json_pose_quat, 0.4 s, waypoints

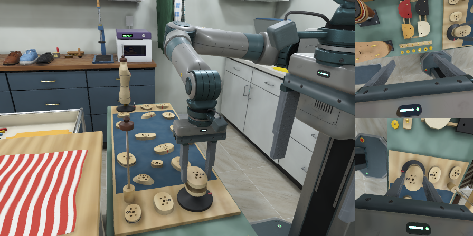R 532 63 96, 0 -1 -100, 100 -1 0, 58. L 474 353 297, 0 0 -100, 0 -100 0, 128. Base. Camera 741 579 509, -25 -88 -40, -96 26 3
{"right": {"position": [0.532, 0.063, 0.096], "rotation": [0.004, 0.712, 0.702, -0.001], "gripper": 0.058}, "left": {"position": [0.474, 0.353, 0.297], "rotation": [0.000, -1.000, -0.001, 0.001], "gripper": 0.128}, "base": [0.000, 0.000, 0.000]}

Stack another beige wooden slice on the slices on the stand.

{"right": {"position": [0.532, 0.066, 0.090], "rotation": [0.001, 0.712, 0.702, 0.000], "gripper": 0.053}, "left": {"position": [0.474, 0.352, 0.298], "rotation": [0.001, -1.000, -0.001, 0.000]}, "base": [0.000, -0.001, 0.000]}
